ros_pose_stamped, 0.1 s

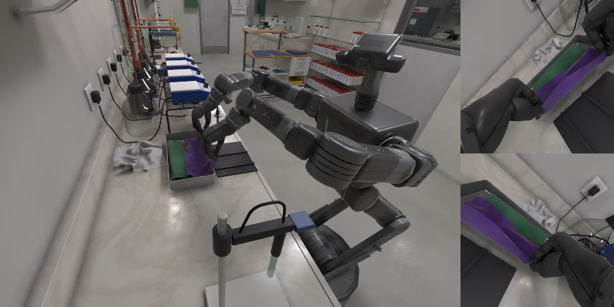R 561 -279 73, 1 0 -100, 100 4 1, 0, tips 14 37 125, 21 51 126, 4 48 126, -13 47 122, -28 49 110. L 553 -66 102, 5 -1 -100, -98 20 -5, 0, tips 17 -41 126, 21 -54 127, 4 -49 126, -13 -48 122, -28 -49 110. Base. Camera 675 561 547, -23 -79 -57, -96 26 2
right_pose: {position: {x: 0.5614, y: -0.2794, z: 0.0731}, orientation: {x: 0.694, y: 0.720, z: 0.006, w: 0.004}}
right_gripper: {position: 0.0000}
right_thumb: {thumb_x: 0.0144, thumb_y: 0.0375, thumb_z: 0.1254}
right_index: {index_x: 0.0214, index_y: 0.0508, index_z: 0.1258}
right_middle: {middle_x: 0.0041, middle_y: 0.0477, middle_z: 0.1256}
right_ring: {ring_x: -0.0125, ring_y: 0.0470, ring_z: 0.1218}
right_little: {little_x: -0.0278, little_y: 0.0488, little_z: 0.1096}
left_pose: {position: {x: 0.5525, y: -0.0655, z: 0.1018}, orientation: {x: -0.633, y: 0.774, z: -0.019, w: 0.015}}
left_gripper: {position: 0.0000}
left_thumb: {thumb_x: 0.0167, thumb_y: -0.0409, thumb_z: 0.1258}
left_index: {index_x: 0.0206, index_y: -0.0540, index_z: 0.1266}
left_middle: {middle_x: 0.0041, middle_y: -0.0491, middle_z: 0.1263}
left_ring: {ring_x: -0.0129, ring_y: -0.0475, ring_z: 0.1219}
left_little: {little_x: -0.0277, little_y: -0.0490, little_z: 0.1095}
base: {forward: 0.0000, left: 0.0000, turn_left: 0.000}

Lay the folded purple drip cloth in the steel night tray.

right_pose: {position: {x: 0.5673, y: -0.2796, z: 0.0737}, orientation: {x: 0.694, y: 0.720, z: 0.003, w: 0.001}}
right_gripper: {position: 0.0001}
right_thumb: {thumb_x: 0.0163, thumb_y: 0.0534, thumb_z: 0.1200}
right_index: {index_x: 0.0201, index_y: 0.0406, index_z: 0.1220}
right_middle: {middle_x: 0.0047, middle_y: 0.0435, middle_z: 0.1233}
right_little: {little_x: -0.0276, little_y: 0.0497, little_z: 0.1096}
left_pose: {position: {x: 0.5603, y: -0.0651, z: 0.0986}, orientation: {x: -0.633, y: 0.774, z: -0.017, w: 0.010}}
left_thumb: {thumb_x: 0.0160, thumb_y: -0.0575, thumb_z: 0.1201}
left_index: {index_x: 0.0206, index_y: -0.0431, index_z: 0.1225}
left_middle: {middle_x: 0.0044, middle_y: -0.0441, middle_z: 0.1236}
left_little: {little_x: -0.0276, little_y: -0.0490, little_z: 0.1095}
base: {forward: -0.0001, left: 0.0000, turn_left: 0.000}
